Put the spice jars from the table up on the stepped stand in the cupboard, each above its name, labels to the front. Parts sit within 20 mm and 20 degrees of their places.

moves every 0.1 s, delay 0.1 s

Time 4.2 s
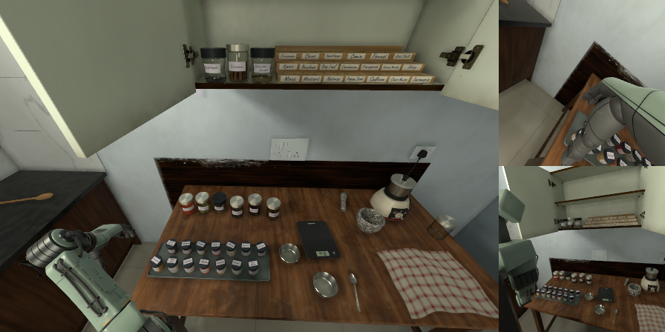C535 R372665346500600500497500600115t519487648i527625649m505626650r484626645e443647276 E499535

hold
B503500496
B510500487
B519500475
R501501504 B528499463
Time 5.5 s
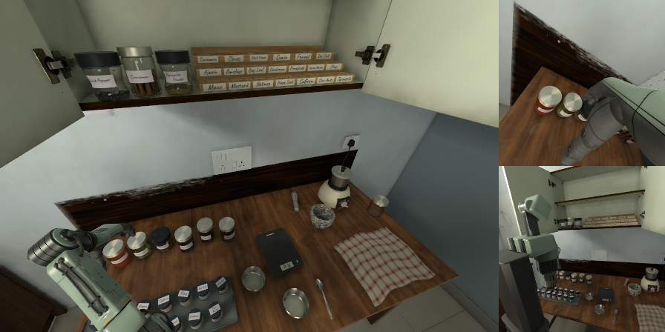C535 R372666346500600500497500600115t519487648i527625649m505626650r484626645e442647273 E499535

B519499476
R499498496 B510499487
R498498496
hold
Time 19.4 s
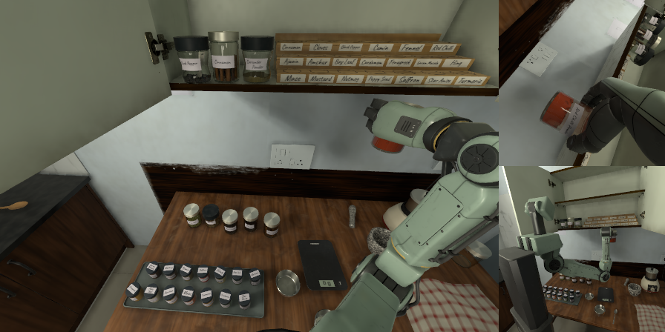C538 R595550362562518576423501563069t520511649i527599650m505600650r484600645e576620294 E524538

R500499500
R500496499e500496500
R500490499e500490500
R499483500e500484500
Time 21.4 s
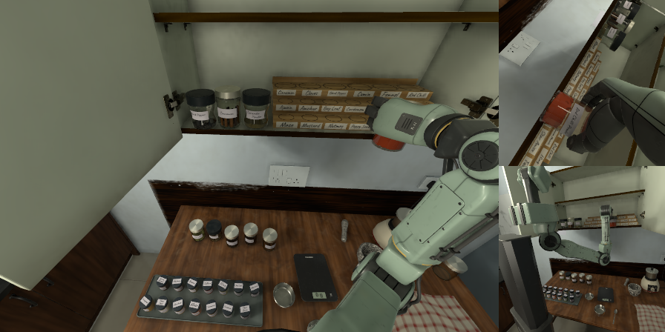C538 R595550362563518576423501564069t520511649i527599650m506600650r484600646e576619294 E524538

hold
R507490505
R515481511500501500500t499533495
R523476517501502500500
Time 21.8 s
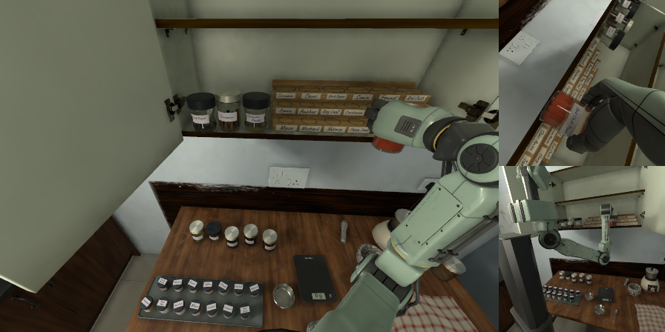C538 R597549363563518576423500564069t520511649i527599650m506600650r484600646e577619294 E524538

R528474522501502499500
R531475528501503499500
R532477532501504499500
R531480535501503499500
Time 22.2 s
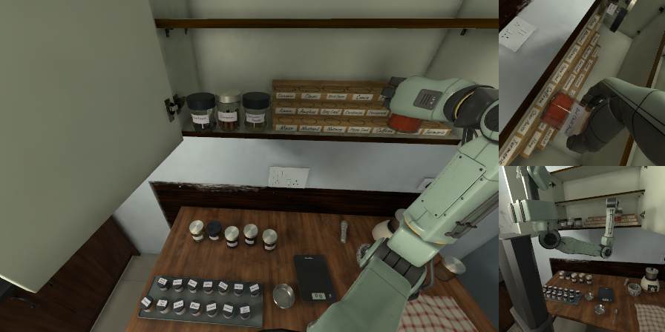C538 R609539373565518574425500566069t520511649i527599650m506600650r484600646e580607299 E524538

R531481536502503499500
R531484537503503498500
R530486538503503497500
R528488539503503497500
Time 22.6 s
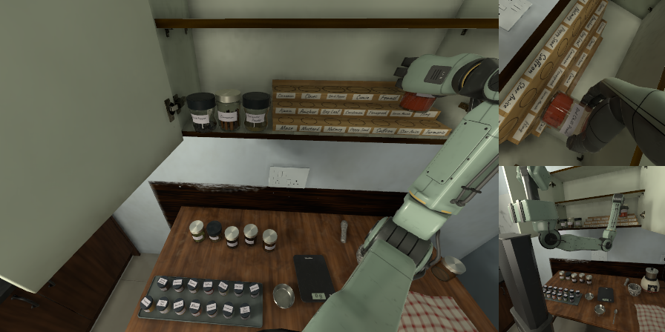C538 R623531389569516571428500569069t520511649i527599650m506600650r484600646e580596305 E524538

R525490539503503498500
R522491538502502498500
R520492536502502498500
R517493534501502499500
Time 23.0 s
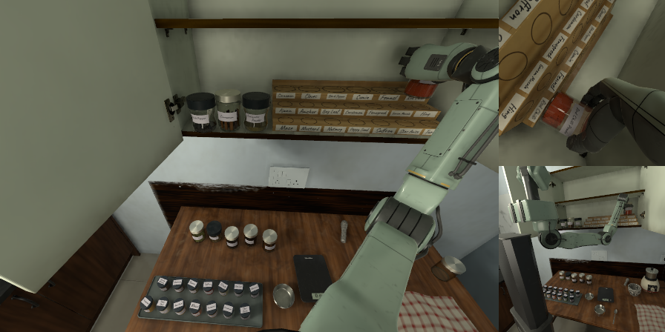C538 R635527406572512569431500572069t520511649i527599650m506600650r484600646e579584310 E524538

R515495531500502500500
R511496528500501501500
R509498525499501502500
R508502521498501502500
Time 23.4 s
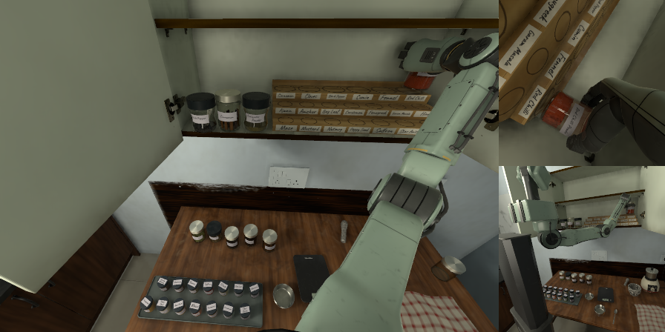C538 R643526420573513567433500574069t520511649i527599650m506600650r484600646e577570314 E524538

R506505518498500502500
R503509513498500501500
R500510506
R499508502500500500500
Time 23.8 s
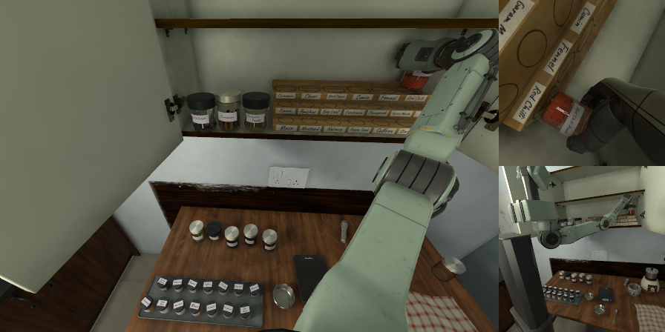C538 R646528428574517566433500575069t520511649i527599650m506600650r484600646e575558315 E524538

hold
hold
hold
hold
R500500499t499522498i500488499m500493499r500497500
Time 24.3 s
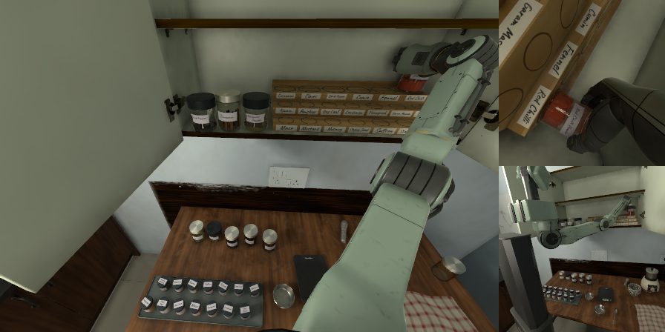C538 R646531429574517566433500575069t520511649i527599650m506600650r484600646e575560315 E524538

Rt500505500i500497500m500498500r500499500
Rt500499500i500501500m500501500r500501500
hold
Rt500499500i500501500m500501500r500501500
Ri500501500m500501500r500501500
Rt500497500i500504500m500504500r500504500
Rt500494500i500508500m500507500r500507500
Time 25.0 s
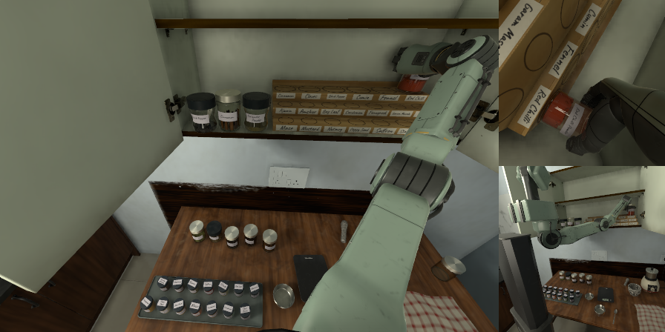C538 R646531429574517566433500575075t520508649i527602650m505602650r484602646e575560315 E524538

Rt500494500i500508500m500508500r500508500
hold
hold
hold
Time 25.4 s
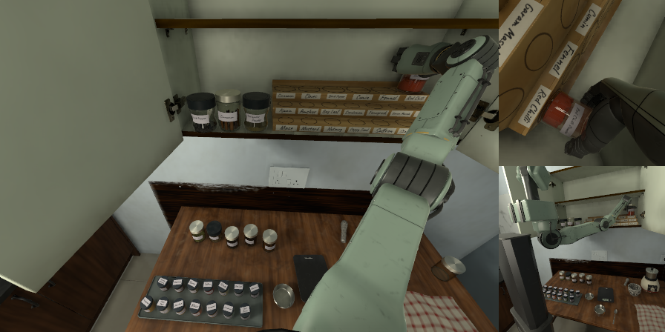C538 R646531429574517566433500575089t520502649i528610650m505610650r484611646e575560315 E524538

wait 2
R494500496
R488500490t500501500
R482502485
R479503482
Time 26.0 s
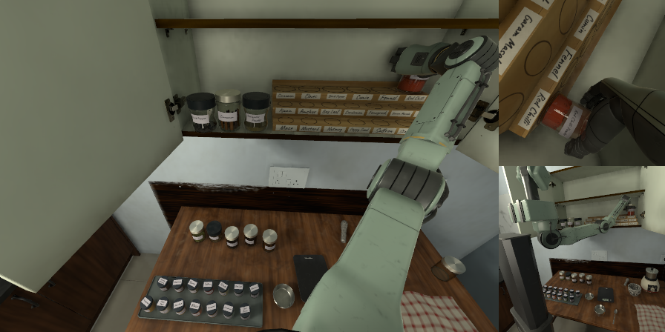C538 R643531427574517566433500575089t520502649i528610650m505610650r484611646e575566316 E524538

R478505479500499501500
R477507476500498501500
R477509472
R475512469500498501500
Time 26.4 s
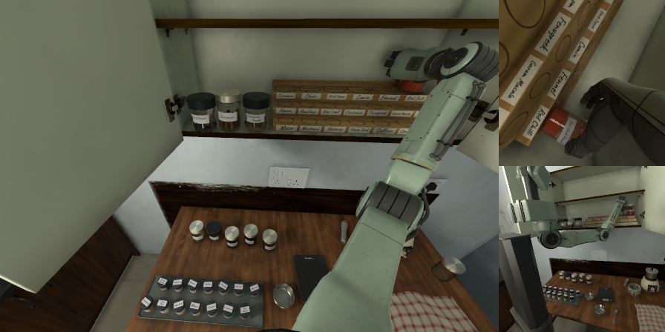C538 R634533417572517567432500574089t520502649i528610650m505610650r484611646e574582315 E524538

R474514466501498501500
R473515463501498501500
R471517460500497502500
R471519459500497502500
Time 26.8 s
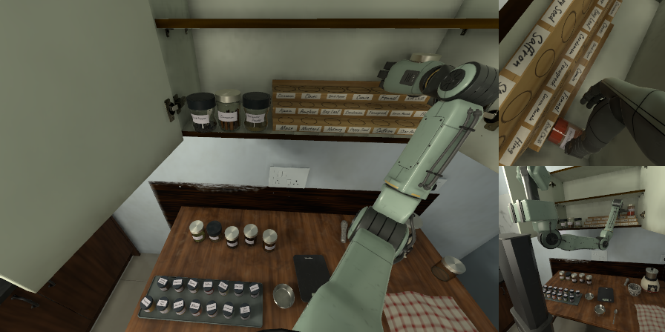C538 R622538403571517569430498572089t520502649i527610650m505610650r484611646e574599311 E524538

R472520459500497502500
R471520460500496502500
R470521461500496501500
R470523463500497501500
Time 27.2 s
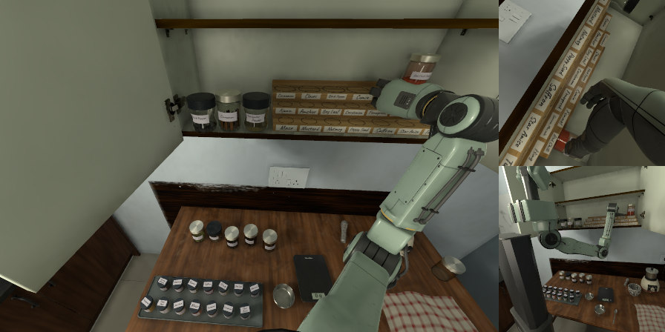C538 R609547385567517572427496568089t520502649i528610650m505610650r484611646e573614303 E524538

R470525464500497502500
R469527468500497502500
R468531472500497501500
R467535478499497501500
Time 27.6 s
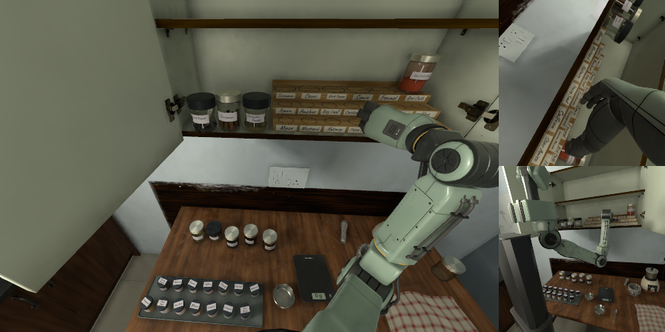C538 R596557369563517575424494565089t520502649i527610650m505610650r484611646e569628295 E524538

R467537484499497501500
R466540491
R465541497500498500500
R465540503
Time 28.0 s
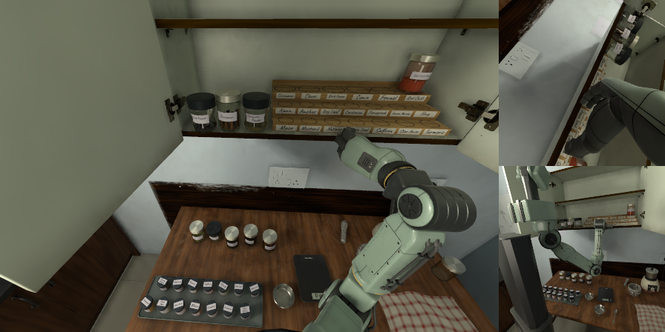C538 R581574362561518578422494562089t520502649i527610650m505610650r484611646e557644287 E524538

R465539508499499501500
R464538513499499501500
R464536515
R463534516
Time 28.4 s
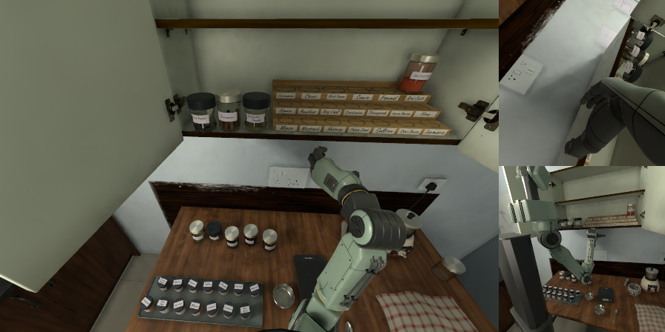C538 R566591365559519578421493561089t520502649i527610650m505611650r484611646e538658280 E524538

R461533515
R460532514499500501500
R458531512
R457530511
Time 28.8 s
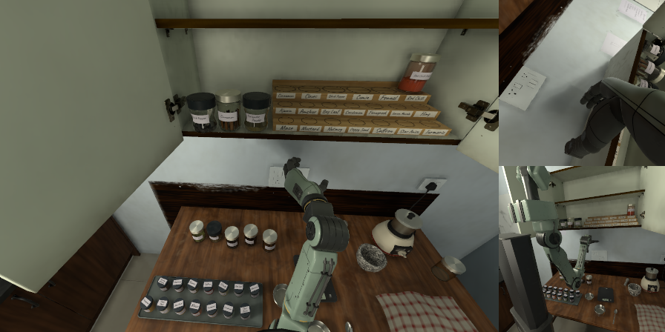C538 R549606372559519578421493562089t520502649i527610650m505611650r484611646e520666270 E524538

R457529510499500500500
R457528510499501500500
R456529510
R456529510500500501500
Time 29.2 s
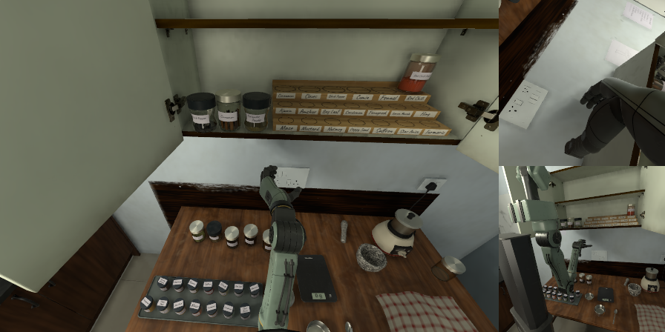C538 R530619376561521577422494563089t520502649i527610650m505611650r484611646e509669260 E524538

R456528510
R456528510500500501500
R456528510
R456528510
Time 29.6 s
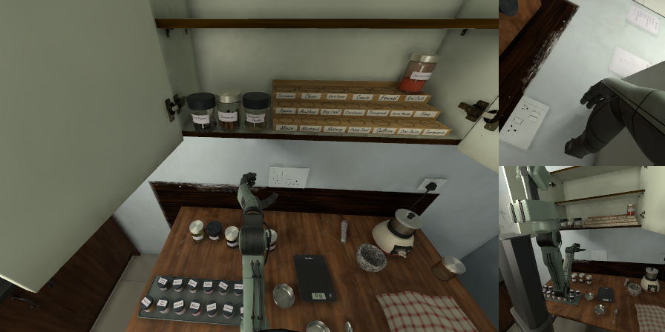C538 R510631381561522576423493564089t520502649i527610650m505611650r484611646e504671252 E524538

R456528510
R456528511
R457527511499500501500
R456528511
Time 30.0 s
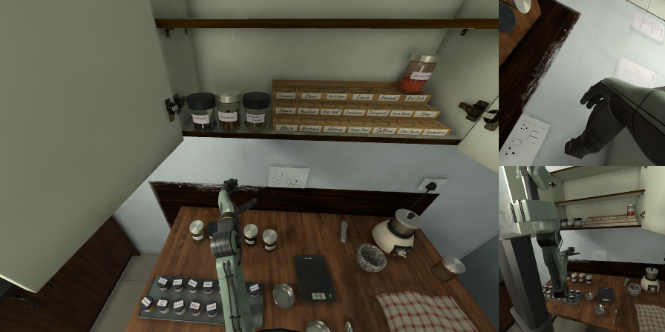C538 R491644385562521576424493564089t520502649i527610650m505611650r484611646e502671251 E524538

R456528511
R456528511
R457527511500499501500
R457529511
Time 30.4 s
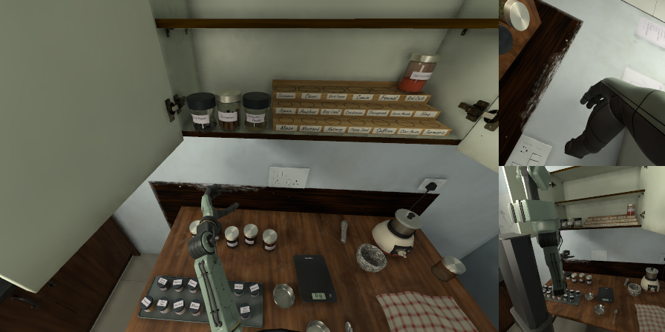C538 R472656390562522575424493565089t520502649i527610650m505611650r484611646e497670256 E524538

R457529511
R457528511500500501500
R457528511
R457529512
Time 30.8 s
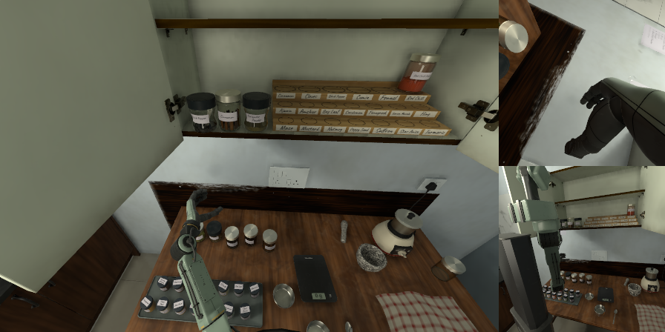C538 R452669395562523575424492565089t520502649i527610650m505611650r484611646e489668263 E524538

R457529512499499501500
R460527511
R463525510
R470521508
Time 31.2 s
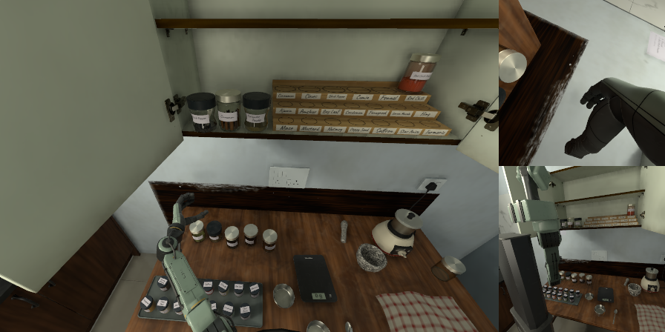C538 R434681400562523575425492565089t520502649i527610650m505611650r484611646e478662273 E524538

R476516506
R486509504500499501500
hold
R501501500499499501500
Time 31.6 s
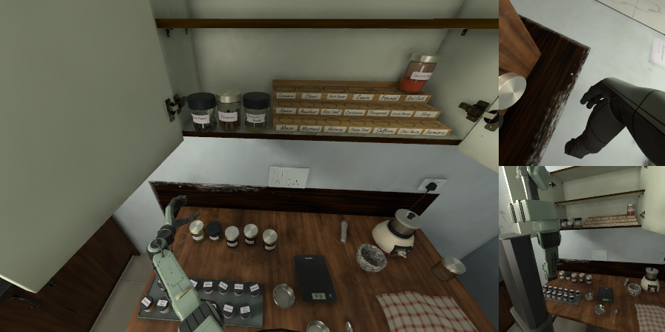C538 R423688403562523575424492565089t520502649i527610650m505611650r484611646e470657279 E524538

hold
hold
hold
R500503500e500503500
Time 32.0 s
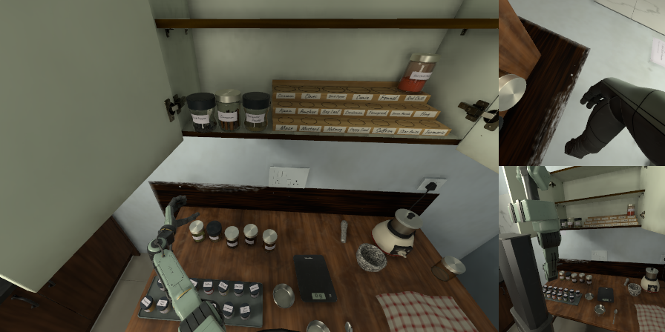C538 R423688403561524575424491564089t520502649i527610650m505611650r484611646e470657279 E524538

R500509499e500510500
R500516499e500517500
R500523500e499520500
R500527501e499520501
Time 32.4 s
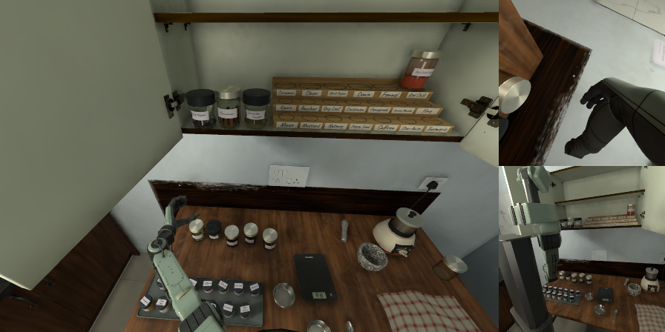C538 R423689403561524575424491564089t520502649i527610650m505611650r484611646e470657279 E524538

R500524500e499520501
R500520500e500520500
R500518500e500520500
R501518500e500520500
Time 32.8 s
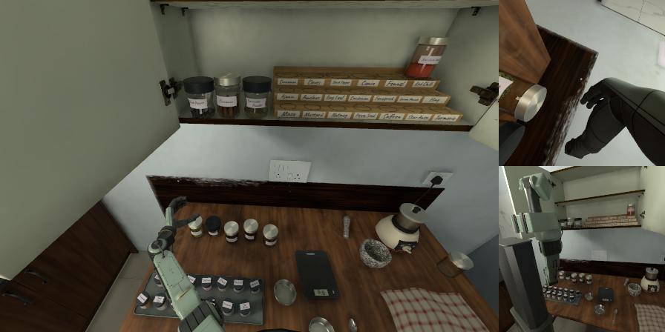C538 R423690403561524575424491564089t520502649i527610650m505611650r484611646e470657279 E524538

R500518500e500520500
R500520500e500520500
R500520500e500520500
R500520500e500520500
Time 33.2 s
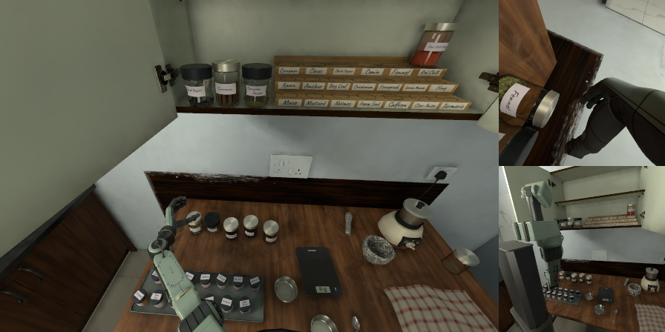C538 R423690403561524575424491564089t520502649i527610650m505611650r484611646e470657279 E524538

R500518500e500521499
R500512500e501521499
R500505499
hold
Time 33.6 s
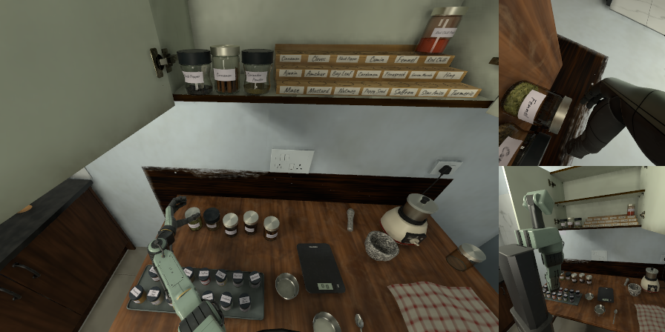C538 R423689403561524575424492564089t520502649i527610650m505611650r484611646e470657279 E524538

hold
R501501500
hold
Rt500498500i500502500m500502500r500502500
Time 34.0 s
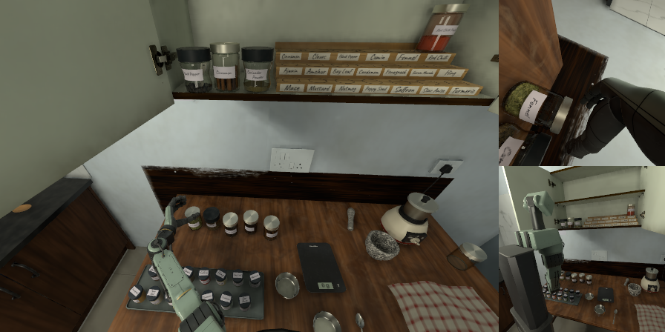C538 R423688403561524575424491564089t520502649i527610650m505611650r484611646e470657279 E524538

R500506500t500496500i500504500m500504500r500504500
R500514500
R500522500
R501526500
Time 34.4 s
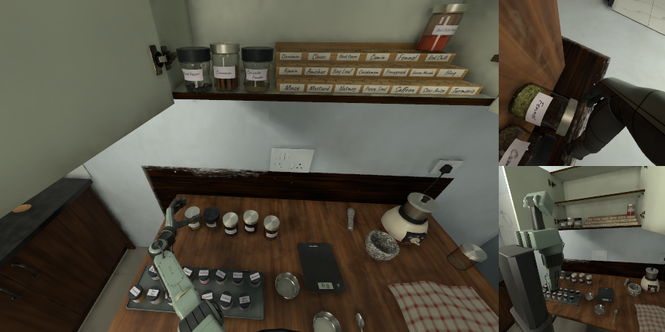C538 R423692403561524575424491564096t520498649i528614650m505614650r484614646e469657280 E524538

R501527500
R500525500
R500521500
R500515500
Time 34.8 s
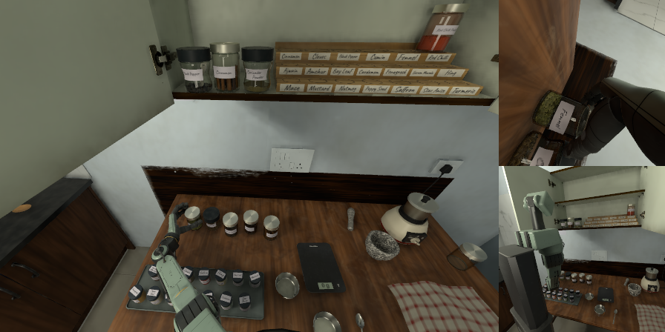C538 R423704403561524575424491564097t520498649i528614650m505614650r484615646e467654283 E524538

R500509500
hold
hold
R500500500500501500500
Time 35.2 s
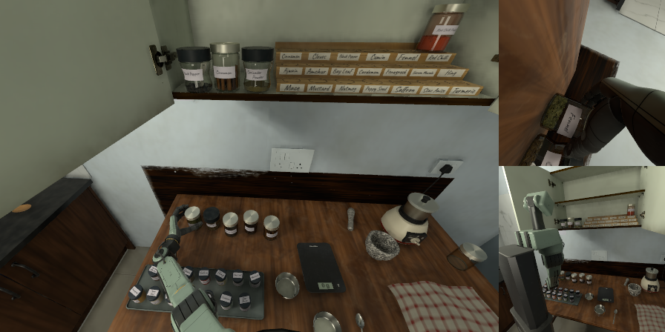C538 R423707403561524575424491564097t520498649i528614650m505614650r484615646e465652285 E524538

hold
hold
Rt500501500m500499500
Rt500505500i500496500m500496500r500496500
Rt500508500i500493500m500492500r500493500
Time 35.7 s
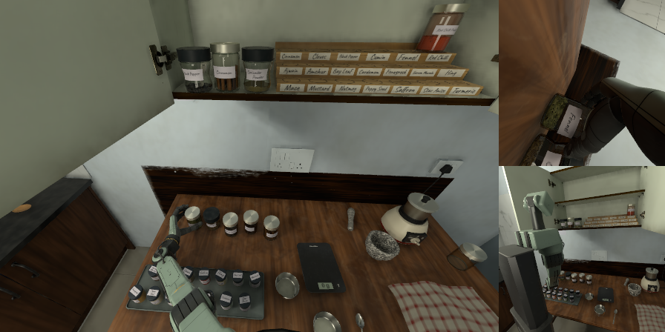C538 R423707403562524575425491565097t520498649i528614650m505614650r484615646e464651285 E524538

Rt500510500i500490500m500490500r500490500
Rt500511500i500490500m500489500r500489500
Rt500510500i500489500m500490500r500489500
Rt500507500i500498500m500499499r500499500
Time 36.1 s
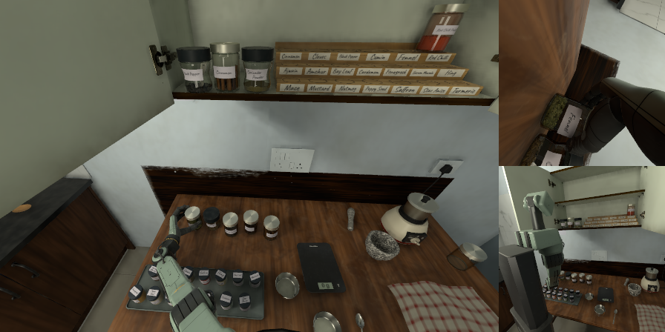C538 R423707403562524575424491565076t520508649i527604650m505603650r484604646e464651285 E524538

Rt501522499i499493500m500497499r500497500
Rt502538494i499485498m500493498r500495499
Rt502541493i499480498m500489498
Rt502542491i500476497m501484498
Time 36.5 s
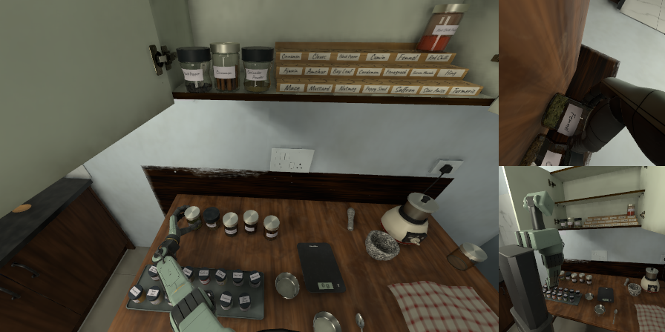C538 R423707403562524575424492565070t520512649i527601650m505602650r484605646e464651285 E524538

Rt502542491i500475497r501492500
Rt502541491
Rt501539492i500477497m501485498r500493500
Rt501536493i500479497m501487498
R501499499t500531495i500482498m501488498r500494500
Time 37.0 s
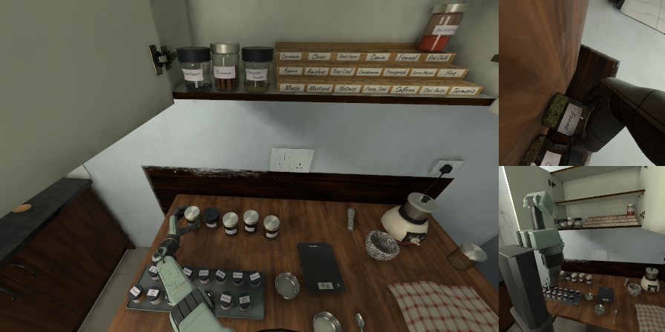C538 R423707403562524575424491565069t520513649i527600650m505602650r484604645e464651285 E524538

R501493499t500529495i500483498m501489498
R500484500t500528496i500485499r501495500
R498473500t499527496m500490499
R497464498500500501500i499486499m500491499
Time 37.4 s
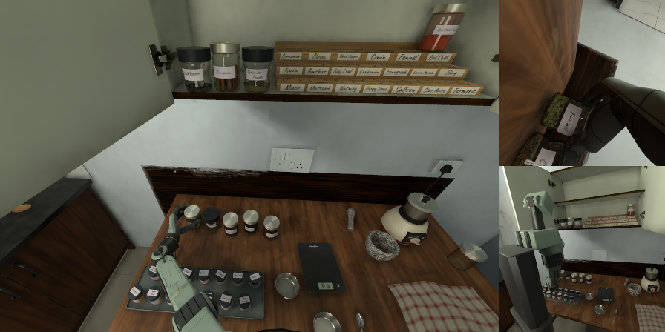C538 R423702403562524575424492565069t521512649i528600650m505601650r484604646e466653283 E524538

R498458496t498528496
R501455495t498529496i499484499m501490499
R507458495501499500500t498530495
R512461494t498531495i500483498m501489498
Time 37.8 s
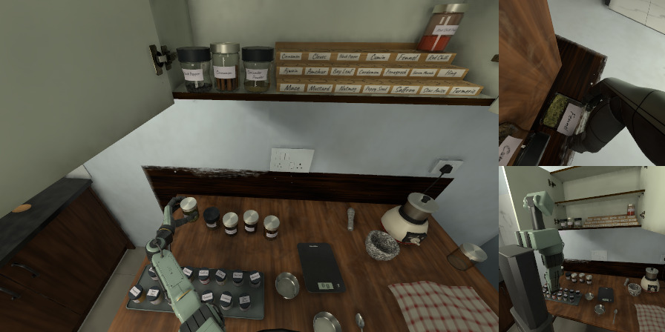C538 R423685401561525575424491565069t521512649i527600650m505601650r484604646e470658278 E524538

R520461494
R527460493
R534461492
R537462492501500499500
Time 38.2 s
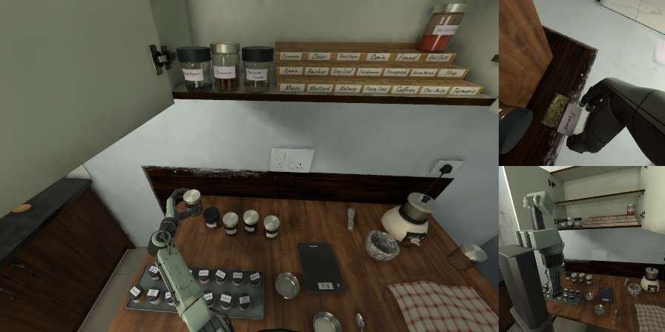C538 R433668398560525576424491564069t521512649i528600650m505601650r484604646e477662272 E524538

R539463493501499499500
R540464493
R540464493t498530496i499485499m500490499
R540464493
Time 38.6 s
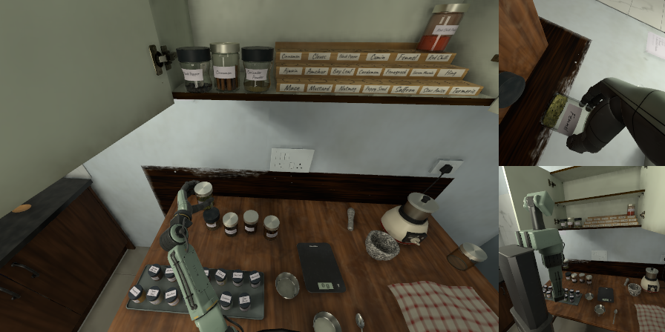C538 R450652395559525577422491562069t521512649i528600650m505601650r484604646e486666267 E524538

R541465493500500499500
R541466493
R541466492501500500500
R541465492501500500500t497531495i500484498
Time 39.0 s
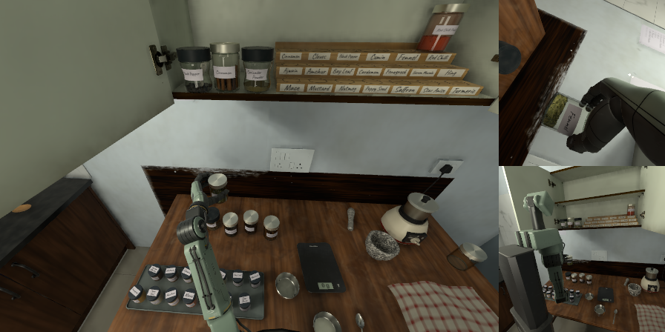C538 R468637392558524578422491562069t521512649i527600650m505601650r484604646e492667266 E524538

R541465493500500500500
R541465493500500500500
R540466493
R540466493500500500500
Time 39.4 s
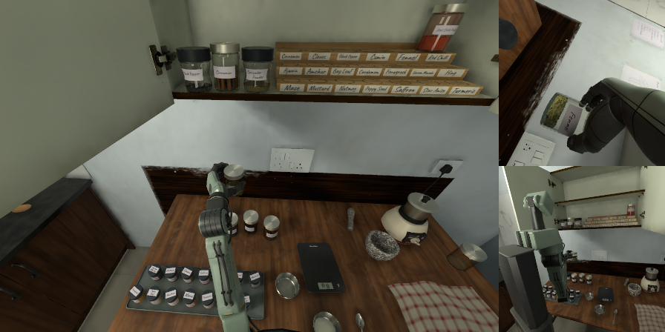C538 R486622389557524578421491560069t519512649i528600650m505601650r484604646e496667268 E524538

R541465493500499500500
R541465493
R541465493500500500500t499530496i499485499
R540466493500500500500
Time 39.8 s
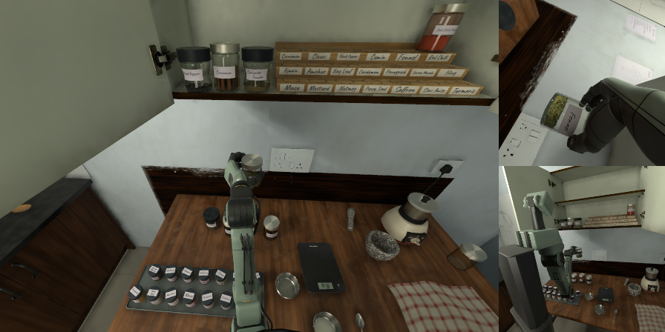C538 R503607386556524579420491559069t519512649i528600650m505601650r484604646e501665277 E524538

R540465493500500500500
R541465493500500500500
R541465492
R540465491499500500500t499531495i500484498m501489498r500495500
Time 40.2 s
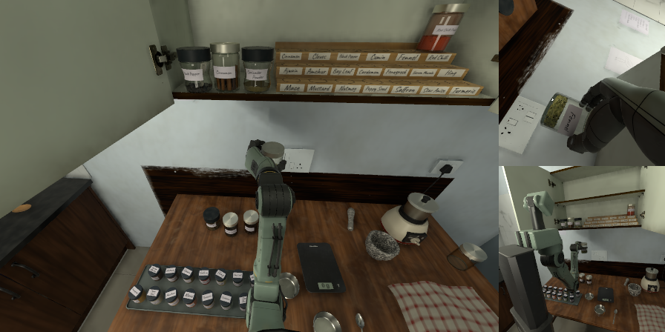C538 R521592383555524580419491558069t520512649i527600650m505601650r484604646e511658291 E524538

R539464489
R538464487500500501500
R536464483
R535465480
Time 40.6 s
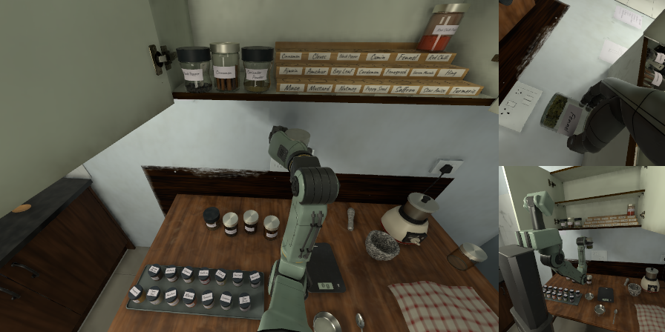C538 R538576377554525580419491557069t520511649i528599650m505601650r484604646e527647304 E524538

R533464478500501500500
R531464477500502499500
R530462478501502499500
R529460481501503500500
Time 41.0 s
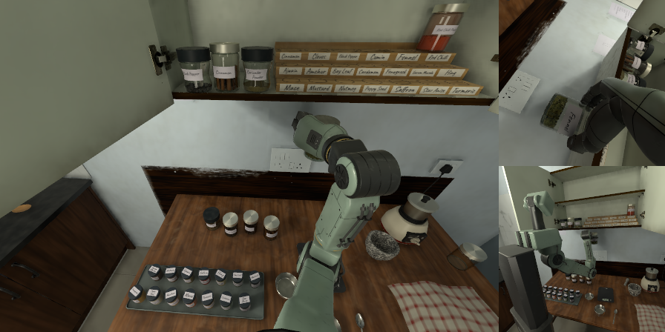C538 R553561368555524580419492559069t519511649i528599650m505601650r484604646e547632309 E524538

R529458485500503500500
R528456490500503500500
R528456495500503500500
R528455498500503500500
